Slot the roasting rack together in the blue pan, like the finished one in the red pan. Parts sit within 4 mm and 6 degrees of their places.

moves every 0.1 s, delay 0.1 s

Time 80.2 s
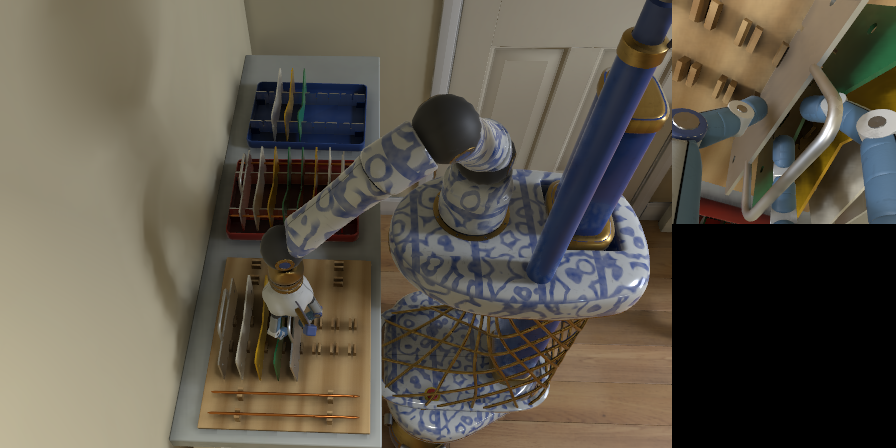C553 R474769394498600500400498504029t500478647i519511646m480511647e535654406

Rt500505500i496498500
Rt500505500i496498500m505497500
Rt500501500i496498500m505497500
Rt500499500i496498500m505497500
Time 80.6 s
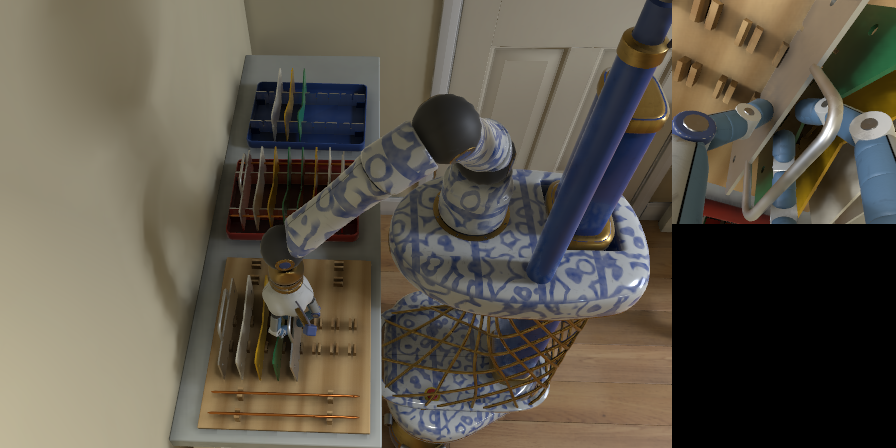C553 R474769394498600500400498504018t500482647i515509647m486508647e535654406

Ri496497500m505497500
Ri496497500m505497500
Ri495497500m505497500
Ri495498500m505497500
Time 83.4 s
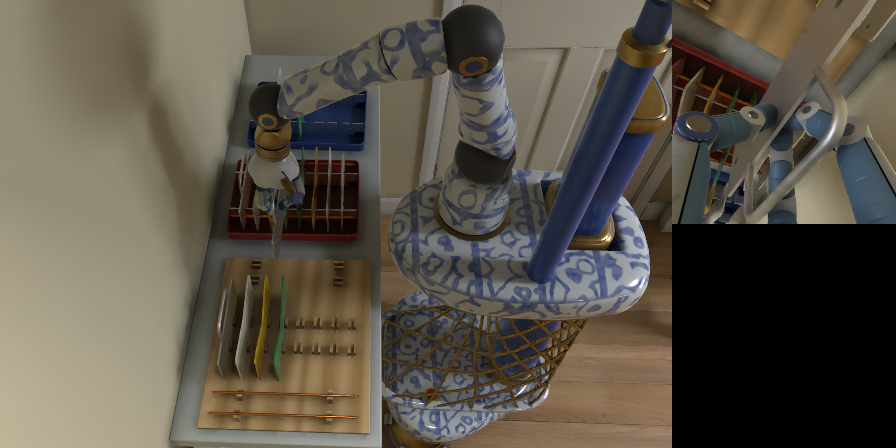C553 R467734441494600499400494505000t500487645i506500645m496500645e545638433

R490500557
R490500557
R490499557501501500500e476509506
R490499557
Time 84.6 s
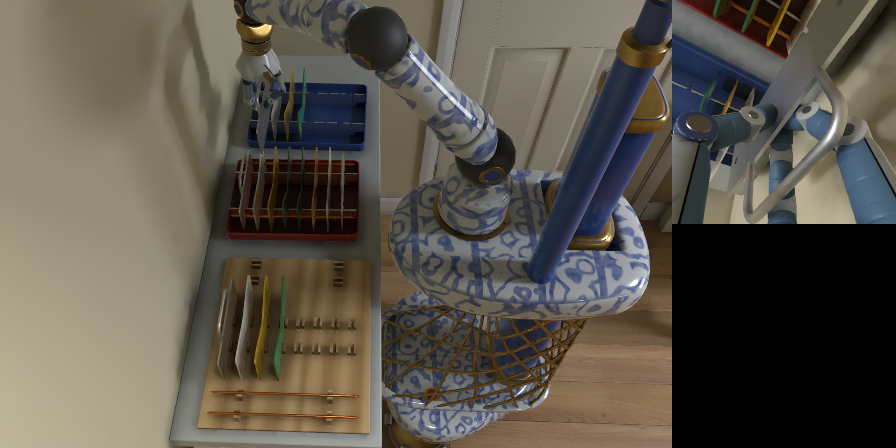C553 R454734513494600500400494506000t500487645i506500645m496500645e513651454

R491500557
R491503556
R491507555500501501500
R494515550
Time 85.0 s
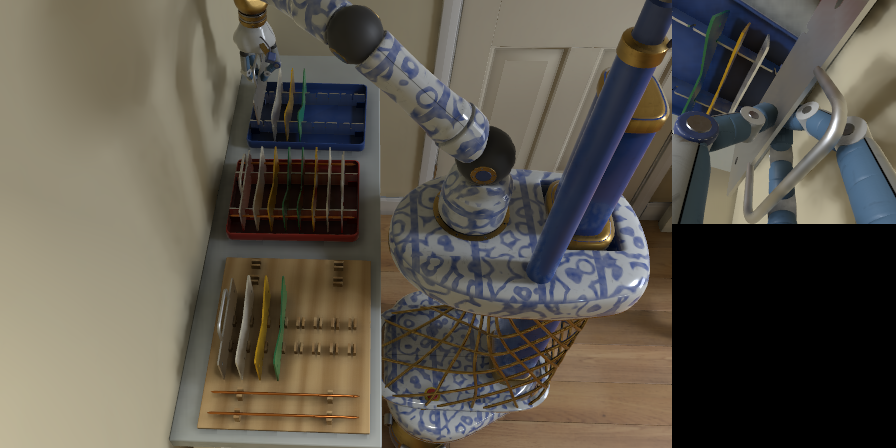C553 R451735536494600500400494506000t500487645i506500645m496500645e505662471

R496522543e491535537
R498522531
R499519519
R500510509
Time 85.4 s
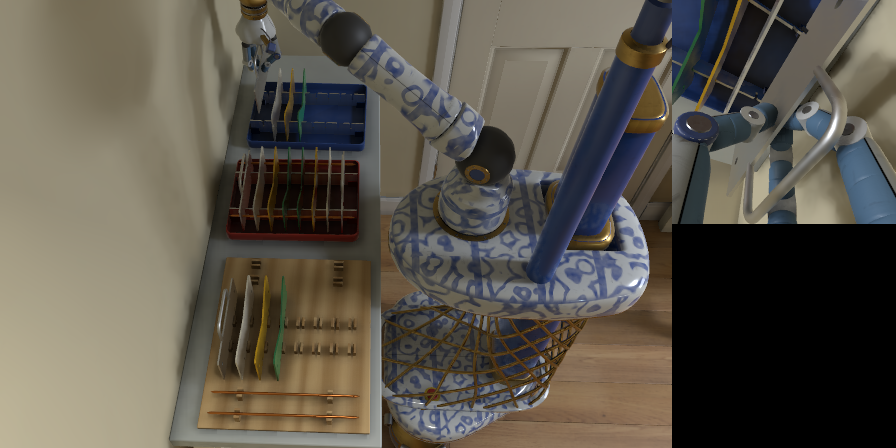C553 R449743553494600499400494507000t500487645i506500645m496500645e502676488

hold
hold
hold
hold
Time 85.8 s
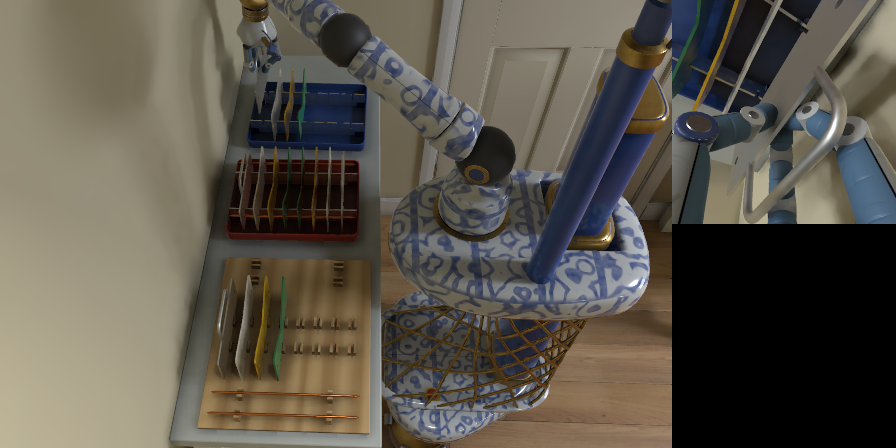C553 R449745554493600500400493507000t500487645i506500645m496500645e502678490

R499509499500499502500
R499520499501499503500
R499528500501500503500
R499529500
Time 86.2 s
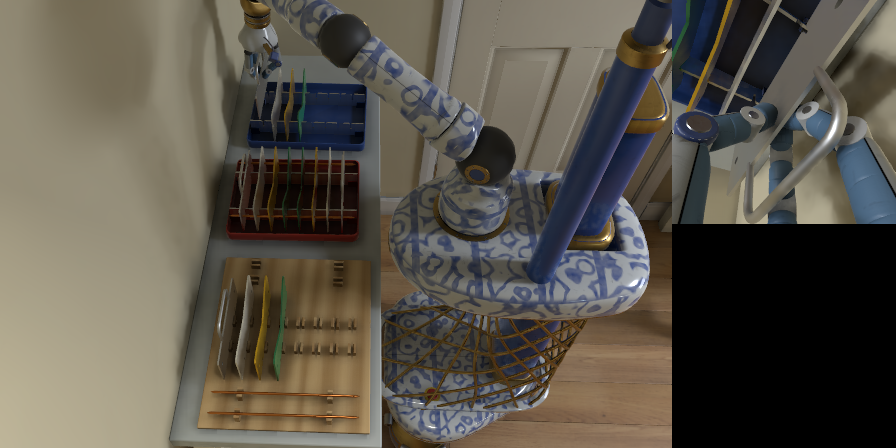C553 R449751554490600500401490506000t500487645i506500645m496500645e501678489

R500526500
R500521500
R501518500
R501516500
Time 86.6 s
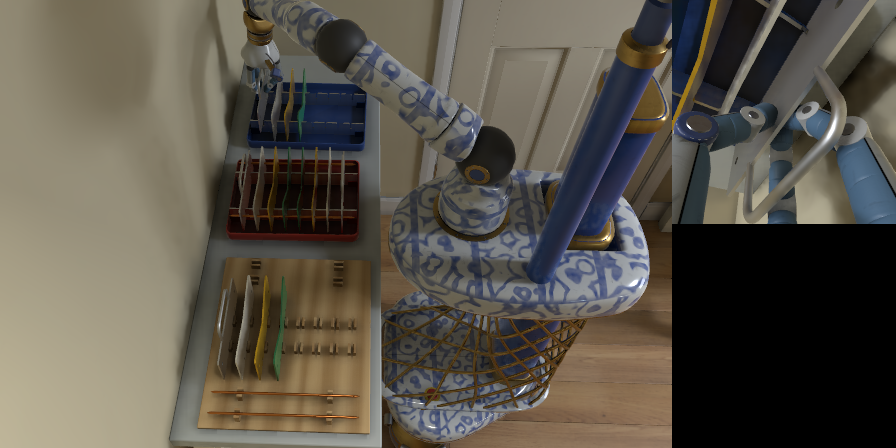C553 R449761554490599500401490506000t500487645i506500645m496500645e500681489

R500516500
R500514499
R500509500
hold
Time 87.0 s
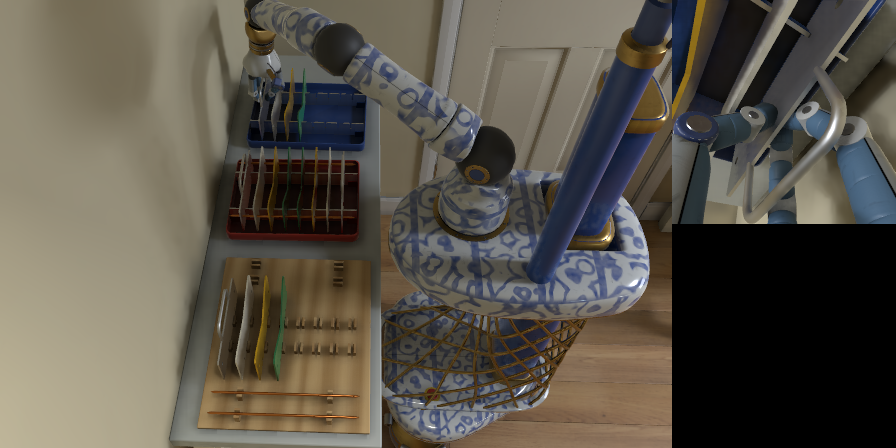C553 R449768554490599500401490506000t500487645i506500645m496500645e499683489

R500500500
hold
Rt500515492i479490485m522490484
Rt500505498i492496496m508496496
Rt500499500i501500500m499500500
Rt500499500i501500500m499500500
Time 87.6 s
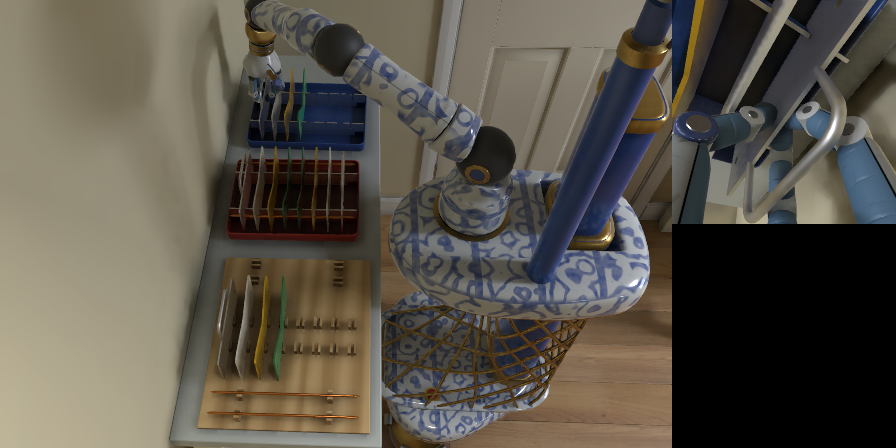C553 R449768554490599501401490506001t500486645i506501646m495500646e499684489

Rt500499499i501501499m499501499
Rt500498499i501501499m499501499
Rt500497499i502501499m498501499
Rt500497500
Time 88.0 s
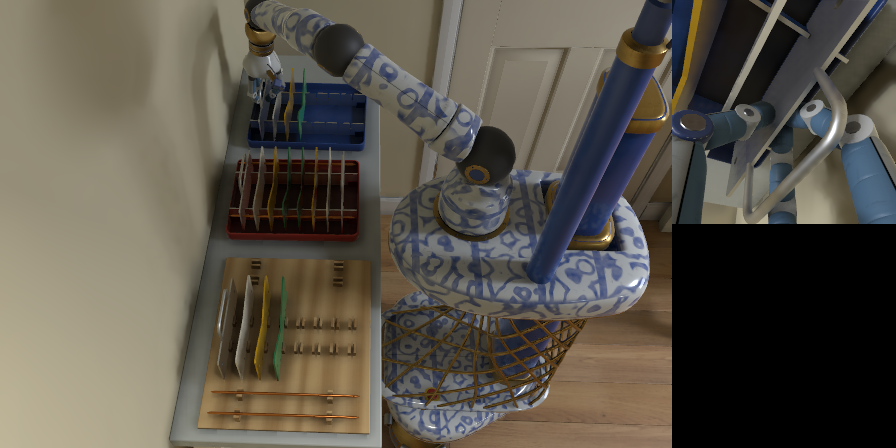C553 R449768554490599501401490506005t500484644i509502646m493502646e499684489

R501500500i501500500
Rt500497501
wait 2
R499493500499500497500t500491503i507505501m493505501
R498484500499500494500t500489503i507506501m491507501
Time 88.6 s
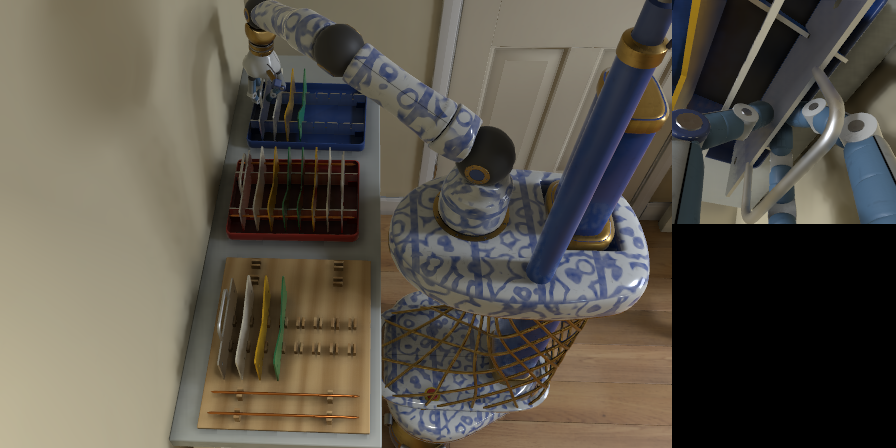C553 R449768554490599501401490506008t500483644i510502645m492502645e499684489

R496478500499500493500t500494502i506506501
R496473500500500494500t500501500
R498465500500500496500t500505499m498502500
R500457498t500505500
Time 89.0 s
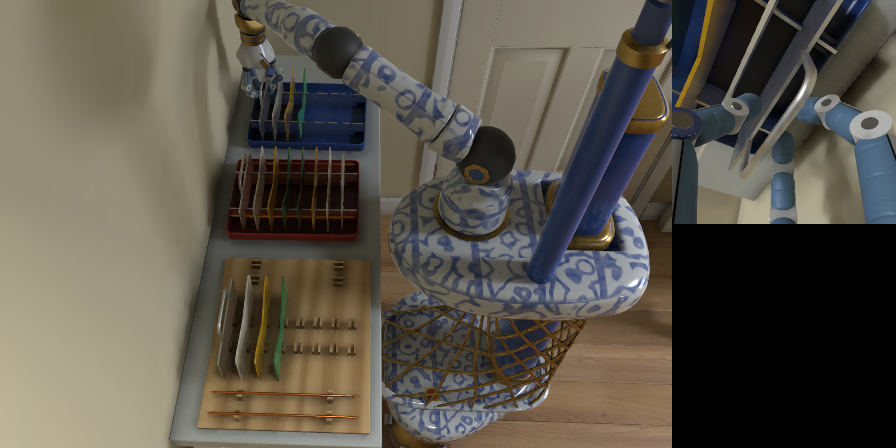C553 R448759554499600500400499506026t500474647i517509646m484508646e499687492

R502455487t500504500i500501500e503479489
R503459474e502469473
R504474460500500501500e502461458
R507490451t500501500e505461450
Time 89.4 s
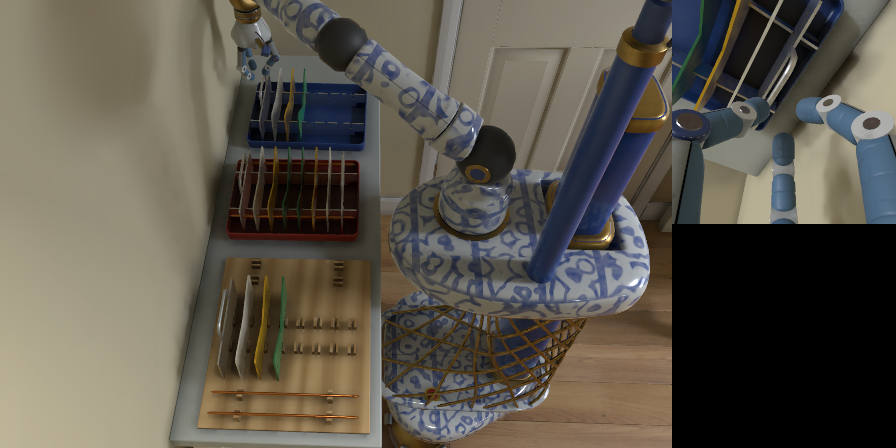C553 R448742549500600500400500506024t500480647i517510647m483509646e500678487

R508499445500500501500
R508501444
R508502444500500500500
R507502445500500500500
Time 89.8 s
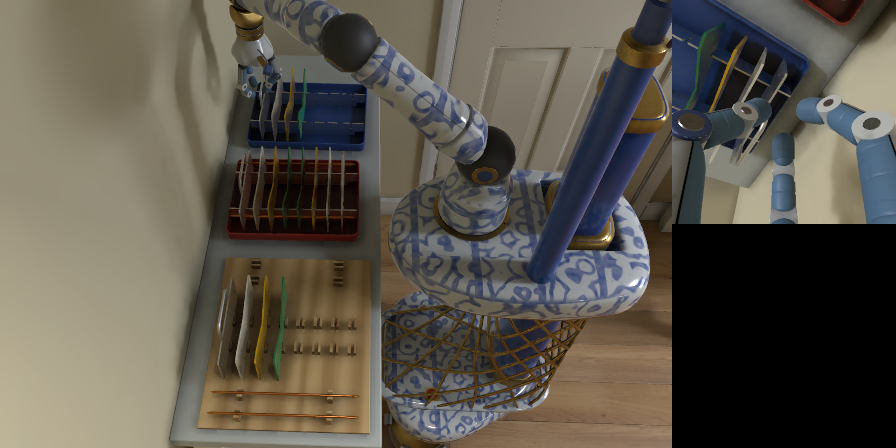C553 R451740527497600500400497506023t500481646i517510647m483509646e504663466

R507502445e518480463
R508502444500500501500e519482465
R508502444
R508502445
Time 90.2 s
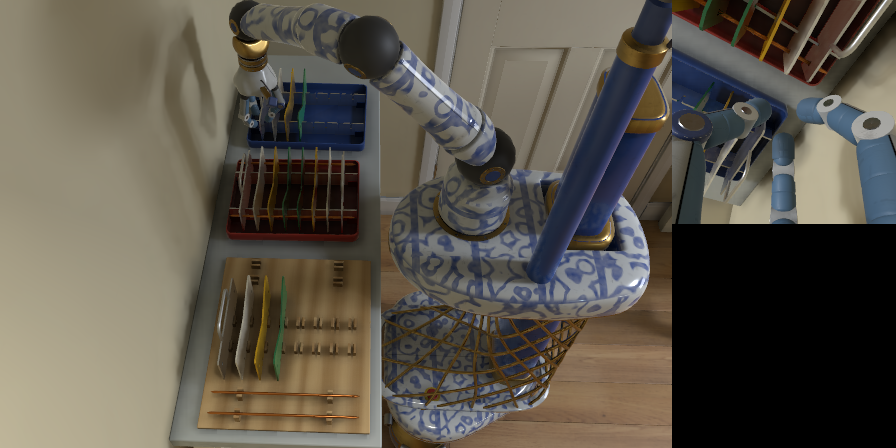C553 R454741504496600500400496506023t500481646i517510647m483509646e512653450

R507502445499499500500
R507502445499499501500
R507502444e523490477
R508502444500500501500e522492478
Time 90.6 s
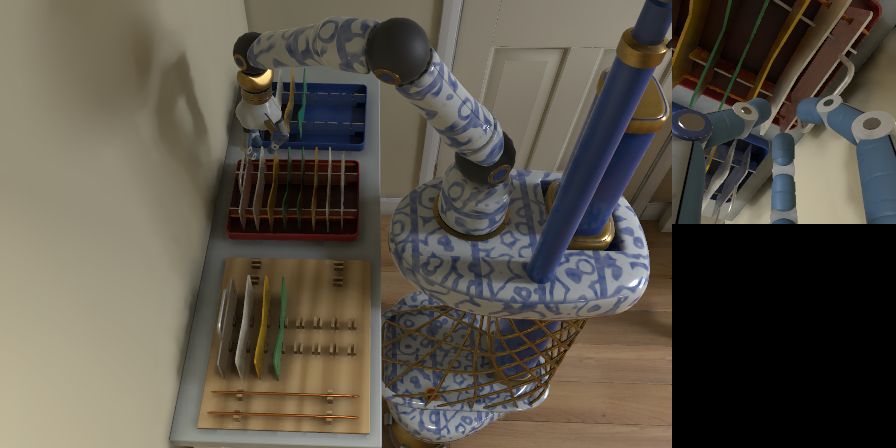C553 R457742480495600500400495506023t500481646i517510647m483509646e522647439

R507502444e521493481
R507502445e520494483
R508503445499500501500e519496484
R507503444
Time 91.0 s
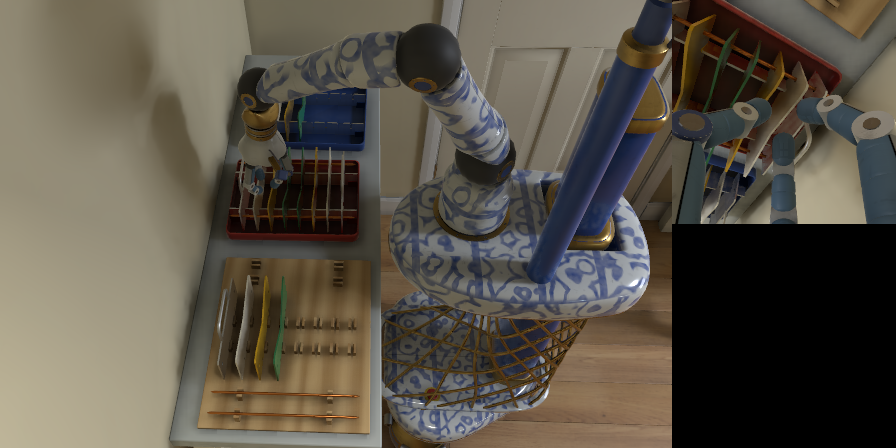C553 R460743457494600501400494506023t500481646i517510647m483509646e531643431

R508502444499499501500
R508502444
R508502444500500501500
R507503444500500501500
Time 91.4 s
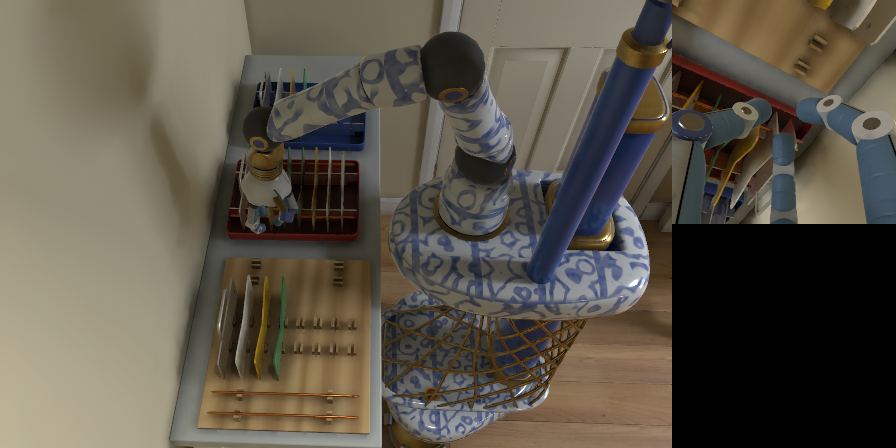C553 R463744434492600500400492505023t500481646i517510647m483509646e538643424

R508503444499499501500e511505479
R508504445499499501500
R507510447
R507519451499500501500
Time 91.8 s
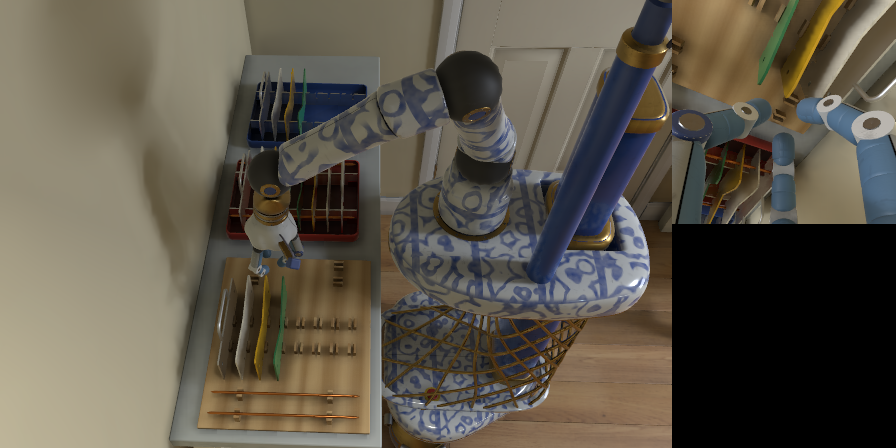C553 R466746410491600501401491504023t500481646i517510647m483509646e543645415

R505531464
R503538478
R501535491
R500525498
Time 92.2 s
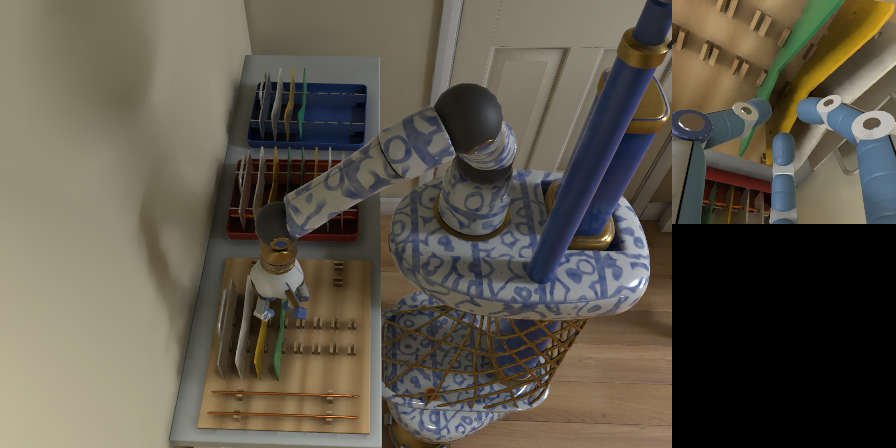C553 R468757394490599501401490505023t500481646i517510647m483509646e541651406

R501513501
hold
hold
hold
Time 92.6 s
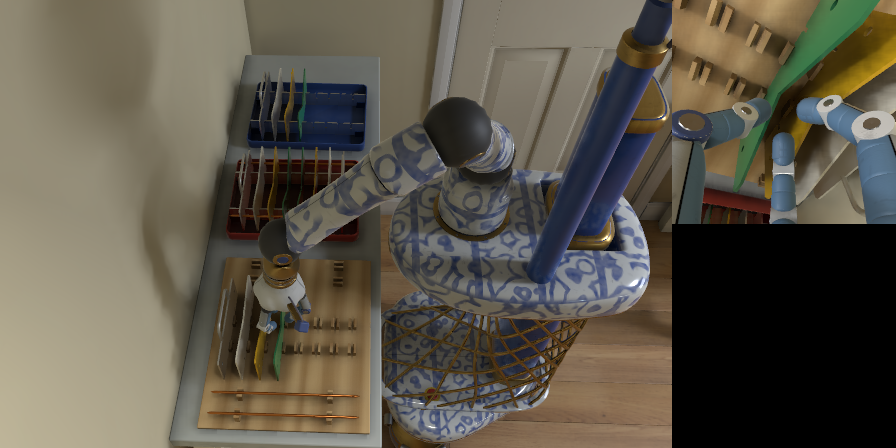C553 R468764394490599500401490505023t500481646i517510647m483509646e539654404

R499509500
R498518500
R497522500e491512491
R497520501
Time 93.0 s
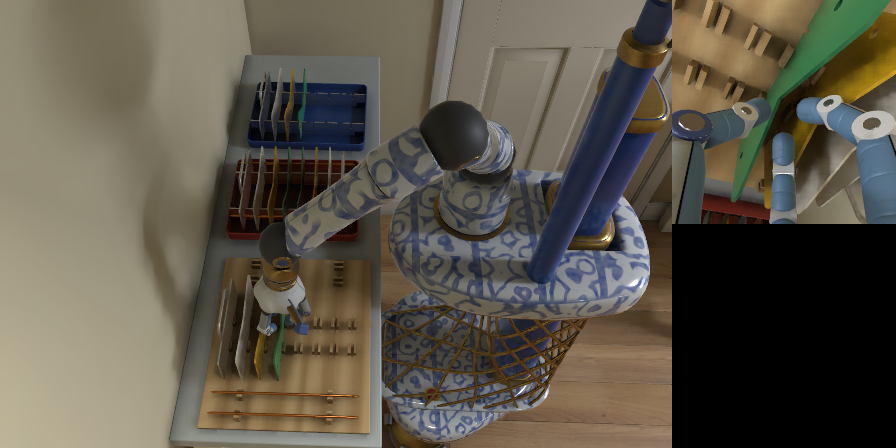C553 R468768394490599500401490505023t500481646i517510647m483509646e537655403

R499518501
R499516500
R499510500
hold
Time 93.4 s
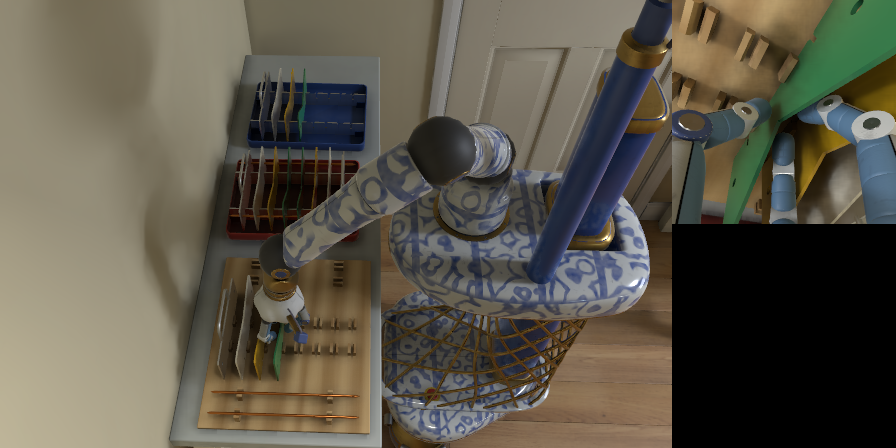C553 R467776394490599500401490505023t500481646i517510647m483509646e533659400

hold
hold
hold
Rt500503500i497498500m502499500
Rt500505500i496497500m504498500
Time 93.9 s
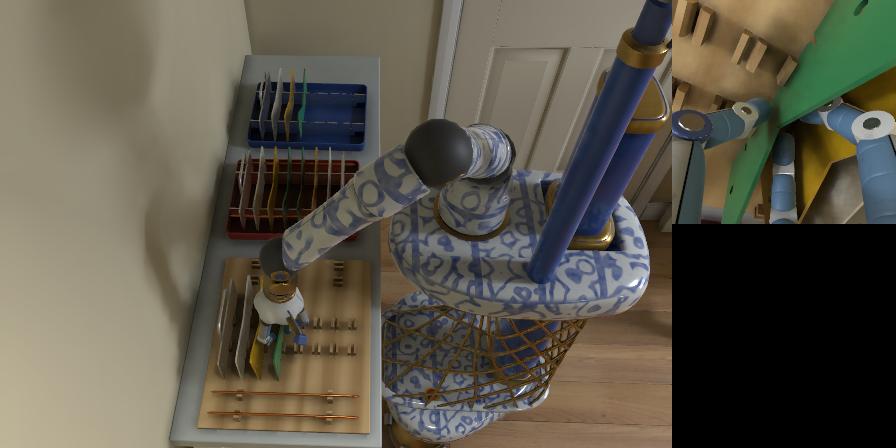C553 R467777394490599500401490505023t500481646i517510647m483509646e533660400

Ri496497500
Rt500505500i495497500m504498500
Rt500505500i495498500m504498500
Rt500499500i495498500m504498500
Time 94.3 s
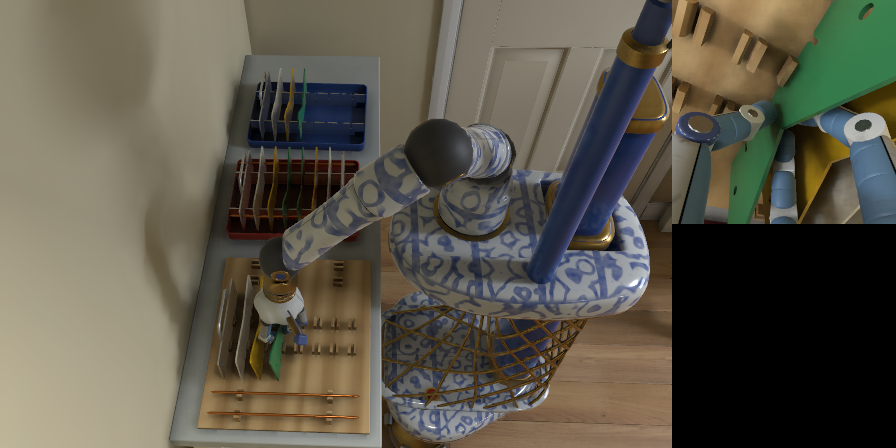C553 R467777394490599500401490505014t500485647i513507647m487507646e533660400

Rt500499499i495497499m504498500
Ri495497499m504498500
Ri496497500m504498500
Ri497498500m504498500
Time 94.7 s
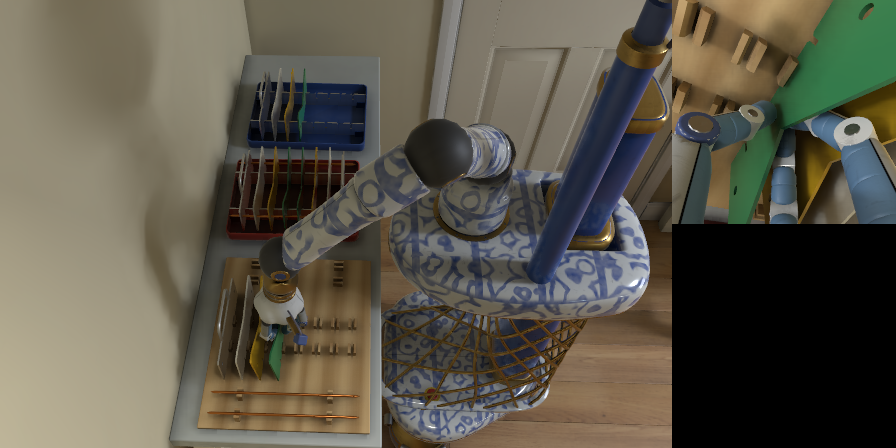C553 R467777394490599500401490505006t500485646i507504646m491505646e533660400

Rm505497500
Rt500505498i492496495m507496495
Rt500514493i482490487m517490487
Rt500521488i473485477m526486478
